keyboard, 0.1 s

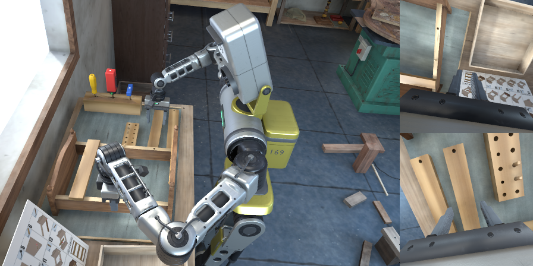R -86 1098 1281, -1 99 -17, -100 0 3, 62. L -160 904 658, 0 100 0, 0 0 -100, 22. Base. Camera 1166, 7 67 74, 99 -11 0

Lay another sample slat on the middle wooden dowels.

R> d1 f9 w2 i3
